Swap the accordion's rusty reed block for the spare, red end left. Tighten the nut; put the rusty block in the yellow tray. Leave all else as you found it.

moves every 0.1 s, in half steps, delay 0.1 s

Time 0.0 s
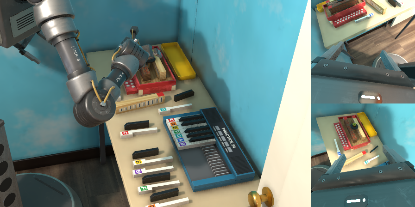C539 R499742613526563573593464499110e463715505 L392771664578562491468527409110e275729660

hold
L513490488500496503500
L532476470502492507500
L552464450505488512500
L564456439504484517500
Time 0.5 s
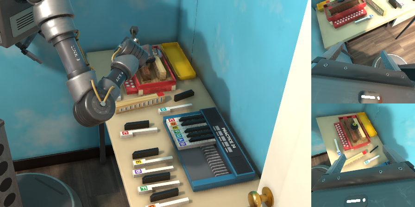C539 R498742613526563573593464499110e463715505 L396768661576565494470527408110e278731659

L568452435503482518500
L568452435503482518500e625538466
L559458442502484515500e628530458
L548464454501488511500e627528404
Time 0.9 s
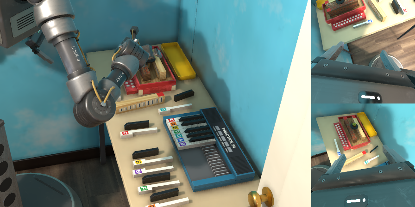C539 R499742613526563573593464499110e463715505 L409758647568573504478525406110e299739652

L528480474501492508500e600518377
L510494485e555508410
Le516502469
Le501502496
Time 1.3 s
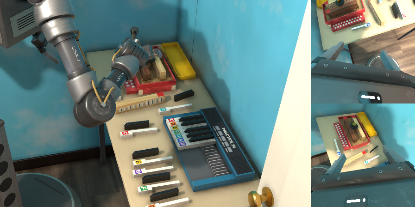C539 R499742613526563573593464499110e463715505 L415754642564576508482525405110e318743634

Le498502499
hold
hold
hold
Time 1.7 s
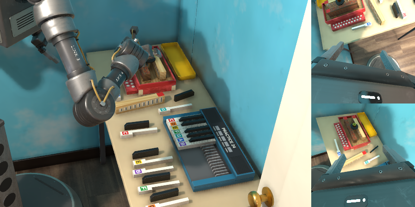C539 R499742613526563573593464499110e463715505 L414754643564577508482525405110e318743633

L500500500
B500500497
B502500488
B504500473
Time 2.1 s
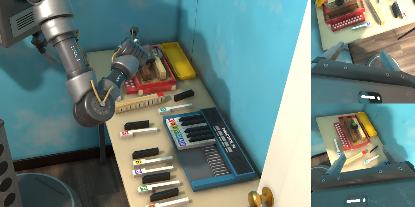C539 R499742612527563573593464497110e462715504 L415755642564577507480525405110e319743634

R501500498 L501500498 B507500459
R503500497 B508500448
B510499439
R498500499 B511499430
